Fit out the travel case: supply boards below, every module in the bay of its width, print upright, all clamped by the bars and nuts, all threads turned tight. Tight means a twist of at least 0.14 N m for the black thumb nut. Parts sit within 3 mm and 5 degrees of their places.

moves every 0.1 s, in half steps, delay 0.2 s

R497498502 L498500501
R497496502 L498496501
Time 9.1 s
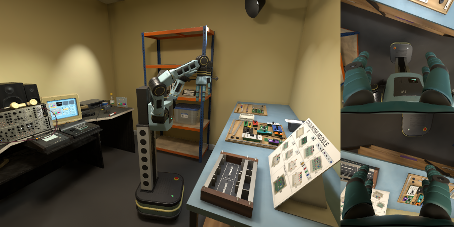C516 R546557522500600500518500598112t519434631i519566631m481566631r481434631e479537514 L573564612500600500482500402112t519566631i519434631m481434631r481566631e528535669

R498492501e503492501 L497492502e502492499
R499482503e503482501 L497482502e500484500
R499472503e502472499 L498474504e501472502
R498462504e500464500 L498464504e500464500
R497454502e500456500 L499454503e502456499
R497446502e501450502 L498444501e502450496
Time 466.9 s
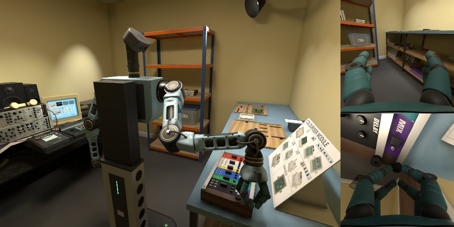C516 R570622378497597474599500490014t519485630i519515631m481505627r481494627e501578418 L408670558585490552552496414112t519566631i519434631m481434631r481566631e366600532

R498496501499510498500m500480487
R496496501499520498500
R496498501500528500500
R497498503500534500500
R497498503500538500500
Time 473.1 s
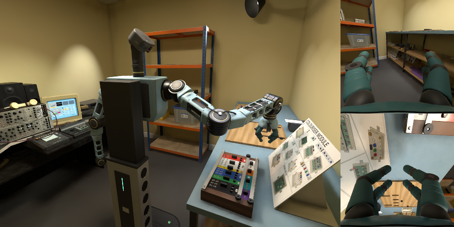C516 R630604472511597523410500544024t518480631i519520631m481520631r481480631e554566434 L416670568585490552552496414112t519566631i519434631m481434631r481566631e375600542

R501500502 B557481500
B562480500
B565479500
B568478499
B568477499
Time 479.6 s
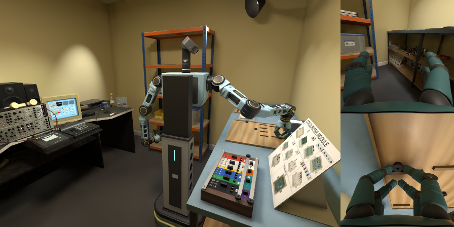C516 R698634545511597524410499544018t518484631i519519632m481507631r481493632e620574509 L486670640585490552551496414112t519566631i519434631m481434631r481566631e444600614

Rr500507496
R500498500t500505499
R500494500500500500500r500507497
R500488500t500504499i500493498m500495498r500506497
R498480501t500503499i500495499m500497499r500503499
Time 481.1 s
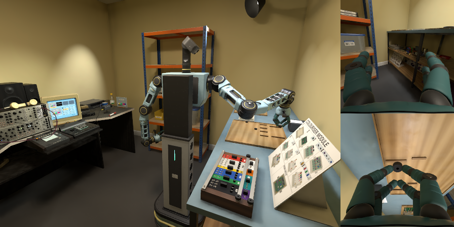C516 R685607536512596524410500544015t518485630i519516631m481507630r481494630e605574500 L486670640585490552551496414112t519566631i519434631m481434631r481566631e444600614

R363498409501510504500
R366500404499514504500
R370500399499520502500
R375502393499526502500
R382500387501532502500
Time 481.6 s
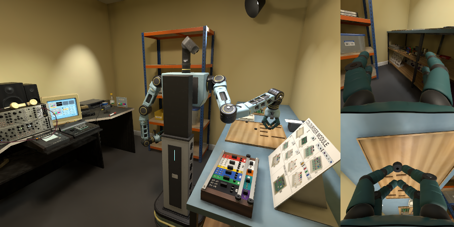C516 R656605517513596523414500550015t518485630i519516631m481506630r481494630e573576498 L486670640585490552551496414112t519566631i519434631m481434631r481566631e444600614

R390500379499540502500
R401500368499552502500e419494537
R411502359499562502500e448508535
R422502352499572502500e468508526
R429504349499576502500e486512516
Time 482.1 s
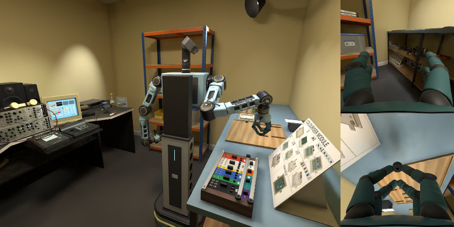C516 R631605488520596517435500576015t518485630i519516631m481506630r481494630e552574505 L485670640585490552551496414112t519566631i519434631m481434631r481566631e444600614

R438510357499574502500e500512508
R445518376498566501500e507512504
R460532407498550501500
R473540439496534501500
R487532468496520501500
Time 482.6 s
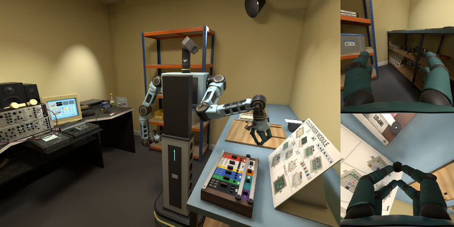C516 R618608460526596507479499598015t518485630i519516631m481506630r481494630e551576507 L485670639585490552551496414112t519566631i519434631m481434631r481566631e444600614

hold
R499506498
Rt500503499i500494498m500496498r500505498
Rt500503500m500497499r500504499
Ri500495498
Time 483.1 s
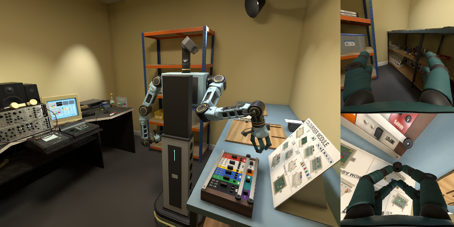C516 R616612456526597503487500599015t518485630i519516631m481507630r481494630e551577508 L485670640585490552551496414112t519566631i519434631m481434631r481566631e444600614

hold
Rr500504498
R503500503
hold
hold
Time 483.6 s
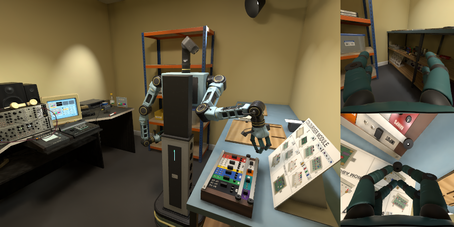C516 R616612456526597503487500599016t518485631i519517631m481507631r481494631e551577508 L485670640585490552551496414112t519566631i519434631m481434631r481566631e444600614

R502500501
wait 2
R500518500
R499534498
R499542498
R500538500
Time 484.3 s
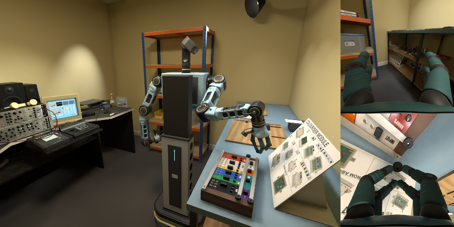C516 R616614455526597503487500599016t518485631i519517631m481507631r481494631e551578508 L485670640585490552551496414112t519566631i519434631m481434631r481566631e444600614

R501528502500500500500
R501520502
R501514502
R501510502
R500508500
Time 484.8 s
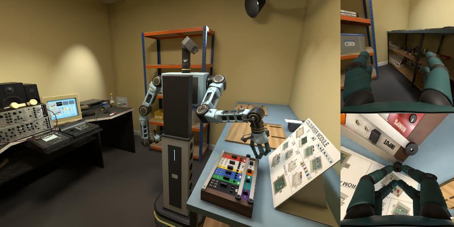C516 R616620455526597503487500599015t518485631i519517631m481507631r481494631e552580509 L485670640585490552551496414112t519566631i519434631m481434631r481566631e444600614

hold
hold
hold
R502500499500514500500
R501500498500536500500
R500502492500576500500e501522518
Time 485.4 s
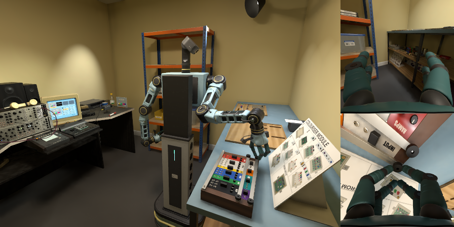C516 R616621455526597503488500599016t518485631i519517631m481507631r481494631e551580510 L485670640585490552551496414112t519566631i519434631m481434631r481566631e444600614

R499502488501612502500e507532525
R496500485501636502500e514536527
R494500485498644501500e521536525
R490500488498646501500t500504498i500494499m500495498r500505498e529536521
R487500491498648501500t500505497i500493498m500494497r500506497e540536516
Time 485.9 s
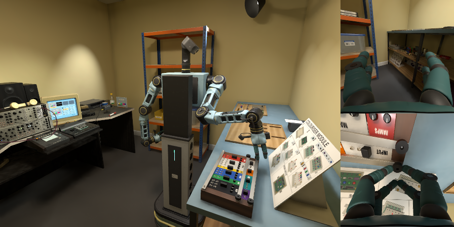C516 R615621452521597487552500585016t518485631i519517631m481507631r481494631e553586514 L485670640585490552551496414112t519566631i519434631m481434631r481566631e444600614

R484500494498650501500i500492498m500493497r500507497e550534509
R483500498498650501500t500506498e560532506
R484500502498648501500
R485500506499648502500
R486500510499648502500e560506485
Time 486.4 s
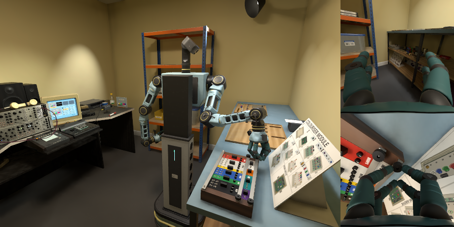C516 R610621451496597475598500482015t518485631i519516631m481507630r481494630e563593517 L485670640585490552551496414112t519566631i519434631m481434631r481566631e444600614

R489500513501648502500e509464452
R492500517501648502500e471426427
R492500517501650502500e460410422
R495498520501650502500e474420435
R500498521500650500500e487438454
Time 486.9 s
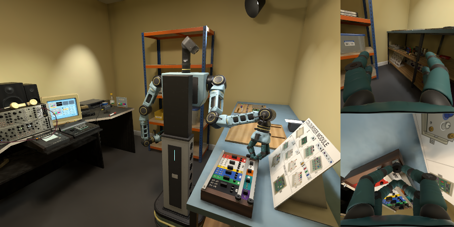C516 R607621454475597492530500405015t518484631i519516631m481507630r481494630e566585507 L485670640585490552551496414112t519566631i519434631m481434631r481566631e444600614

R505498519500650500500e496458470
R509500518500650500500e502476483
R513500515500648500500e503496495
R516500512500648500500e504512507
R517500510500648500500e502524516
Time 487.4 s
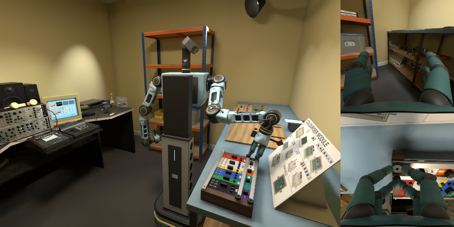C516 R608621458482597518429500430015t518485631i519516631m481507630r481494630e564577501 L485670640585490552551496414112t519566631i519434631m481434631r481566631e444600614

R521500507500648500500e493522519
R519500503500648500500e490526524
R518498499500640500500
R514500498500600500500
hold
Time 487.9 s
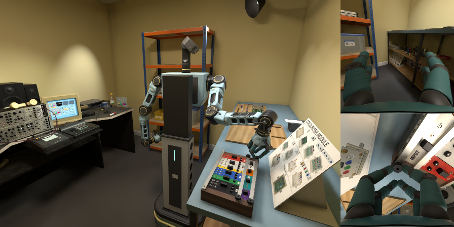C516 R613621459508597525405500530015t518485631i519517631m481507630r481494630e563582505 L485670640585490552551496414112t519566631i519434631m481434631r481566631e444600614

R502500501501518502500
Rt501505499i499493498m500494498r500506498
Rt501503499i499495499m500497499r500504499
Ri499496499
R501498502500496500500t500502499i500498499m500498499r500502499
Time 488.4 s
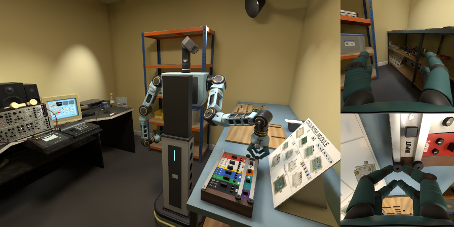C516 R614621458513597523414499551015t519485631i519517631m481507631r481494631e563584507 L485670640585490552551496414112t519566631i519434631m481434631r481566631e444600614

R498498501500488500500t499500500i500499500m500499500r500500499
R494494502500460500500t499498500i500502500m500502500r500498500
R490490503500420500500t500496500i500504500m500504500r500496500
R487486504499386498500t500494500i500506500m500511500r500488500
R484486502499368498500t500496500i500504500
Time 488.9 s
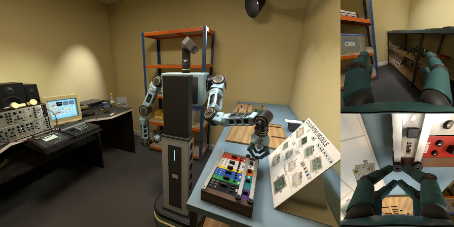C516 R613621459510597524408499539019t518483631i519518632m481508631r481493631e563582505 L485670640585490552551496414112t519566631i519434631m481434631r481566631e444600613

R484488500502362499500t500499500i500499500m500508500
R487492497502362499500t500501500
R488496493502360499500m500502500r500498500
R489498491500360500500
R490498486500360500500
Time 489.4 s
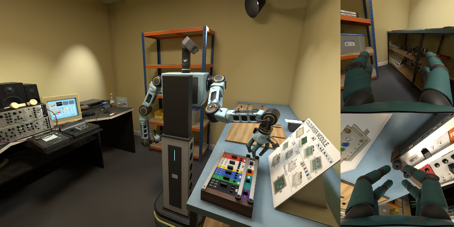C516 R609618458484596521421500438024t518480631i519520631m481519631r481481631e563573499 L485670640585490552551496414112t519566631i519434631m481434631r481566631e444600614

R492498486500362500500
R496498485502362499500e473476499
R500500485502360499500e471488506
R505500488502360499500e472512518
R509498487502360499500e473534530
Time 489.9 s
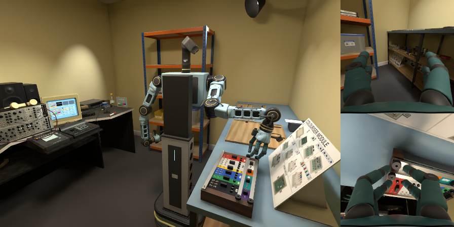C516 R607618455474597500502500400023t518480631i519520631m481519631r481481631e558567498 L485670640585490552551496414112t519566631i519434631m481434631r481566631e444600614

R511498489500360500500e478556541
R514500490500360500500e485566550
R515500494500360500500e485560550
R515500496500362500500e484548546
R516500500498362501500e489544544
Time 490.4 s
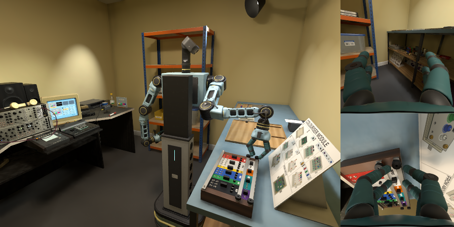C516 R610618451490597477592500460023t518480631i519520631m481519631r481481631e553577506 L485670640585490552551496414112t519566631i519434631m481434631r481566631e444600614

R518500503498360501500e492534538
R517502508498360501500e493524527
R515500510500360500500e497514518
R514500513500360500500e497502505
R510500514499360498500e505500496
